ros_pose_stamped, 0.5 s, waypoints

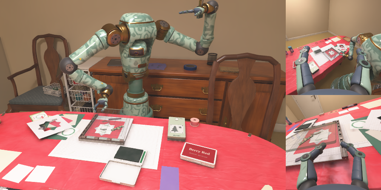R 167 -331 48, 73 -64 -24, -69 -70 -19, 26, tips 0 -19 97, 0 18 97. L 303 117 496, 1 -99 -15, -100 -2 6, 83, tips 0 50 96, 0 -49 97. Camera 1035 -657 547, -75 52 -42, 57 82 -1
right_pose: {position: {x: 0.1672, y: -0.3306, z: 0.0483}, orientation: {x: 0.705, y: -0.348, z: 0.596, w: 0.163}}
right_gripper: {position: 0.0263}
right_thumb: {thumb_x: 0.0000, thumb_y: -0.0189, thumb_z: 0.0969}
right_index: {index_x: 0.0000, index_y: 0.0183, index_z: 0.0972}
left_pose: {position: {x: 0.3033, y: 0.1169, z: 0.4964}, orientation: {x: 0.552, y: -0.518, z: 0.450, w: 0.473}}
left_gripper: {position: 0.0832}
left_thumb: {thumb_x: 0.0000, thumb_y: 0.0497, thumb_z: 0.0964}
left_index: {index_x: 0.0000, index_y: -0.0494, index_z: 0.0967}

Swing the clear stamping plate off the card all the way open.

right_pose: {position: {x: 0.1876, y: -0.3582, z: 0.1056}, orientation: {x: 0.761, y: -0.277, z: 0.550, w: 0.206}}
right_gripper: {position: 0.0254}
right_thumb: {thumb_x: 0.0000, thumb_y: -0.0179, thumb_z: 0.0959}
right_index: {index_x: 0.0000, index_y: 0.0179, index_z: 0.0973}
left_pose: {position: {x: 0.3035, y: 0.1165, z: 0.4964}, orientation: {x: 0.552, y: -0.518, z: 0.450, w: 0.473}}
